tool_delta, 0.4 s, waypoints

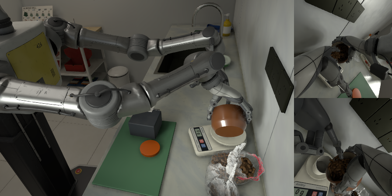R 239 526 594, -3 99 -13, 98 0 -18, 104, tips 9 -8 132, 26 121 129, 8 119 133, -10 118 130. L 181 478 686, -73 42 -54, -68 -33 65, 85, tips 9 10 133, 27 -142 117, 5 -40 74, -10 -38 68. Base. Camera 686, -5 57 82, 100 10 0

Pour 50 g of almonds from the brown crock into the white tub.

R498500498500500500493t493526500i499478506m499480502r501486503 L500501501500500500501t500500500i499499500m500500501r500500500 B500500500
